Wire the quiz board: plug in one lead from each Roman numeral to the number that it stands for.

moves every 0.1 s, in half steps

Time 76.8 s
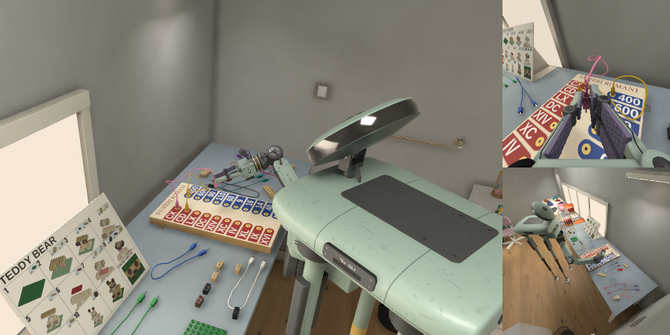C528 R484708608411534471473511596011e573718548

R509570516515478522500
R504556507510486513500
R501538502506492506500
R500520500
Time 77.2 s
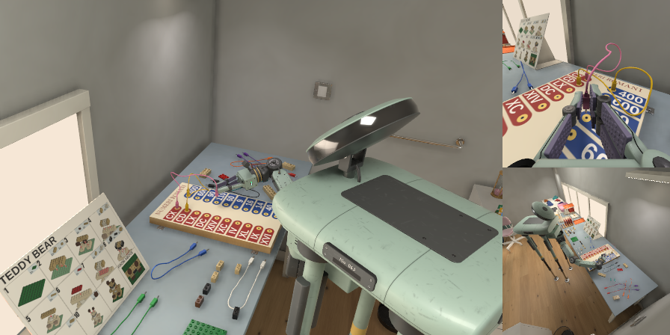C528 R485720610411526463462500592011e568721548

R498510501
hold
hold
hold
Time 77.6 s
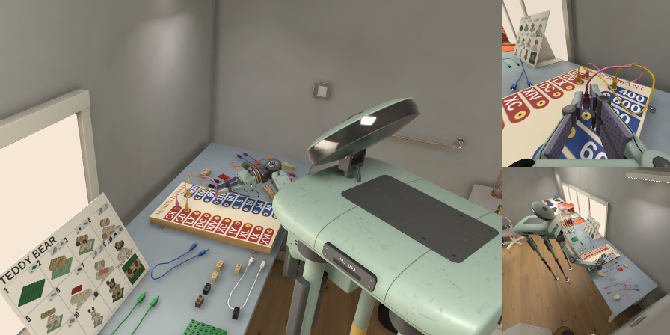C528 R485722610411526463461500592011e567721548

hold
hold
R500502500
R500506500
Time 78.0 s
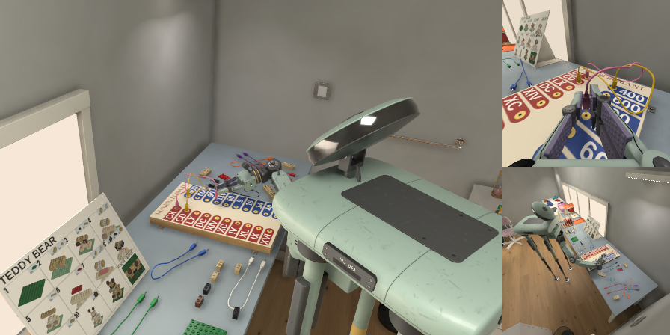C528 R485722610411526463461500592011e567721548

R500510500
R500512500
R500512500
R500512500
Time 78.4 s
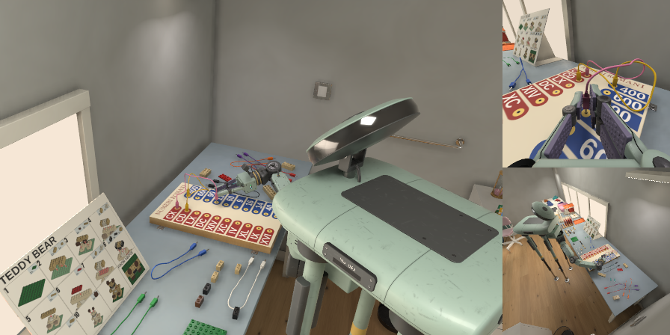C528 R485724610411526463461500592011e567722548

R500512500501500497500
R500514500
R498516501
R497518499501500496500
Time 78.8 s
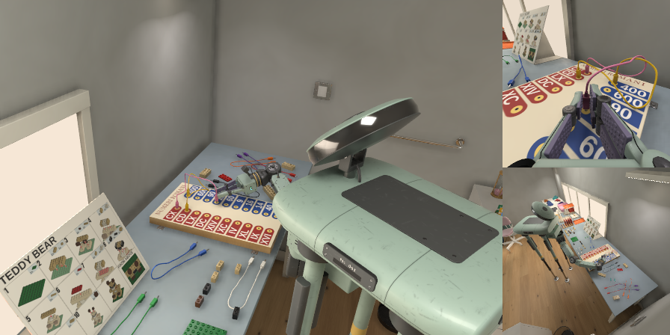C528 R485726610411527463461500592011e567722548

R497516499
R497520499501500496500
R497524499501500496500
R496528499502500493500
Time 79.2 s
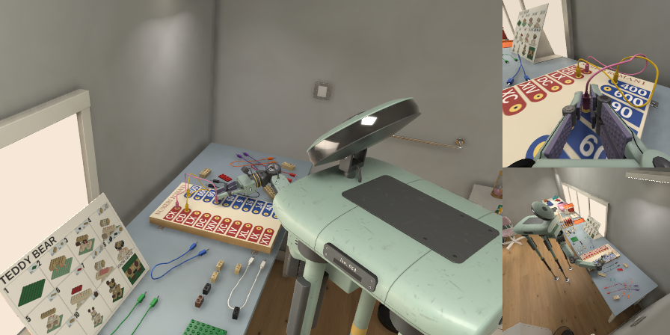C528 R485727610411527463462499592011e567723548

R496530499
R496530499501500491500
R496536499
R495540497501500489500
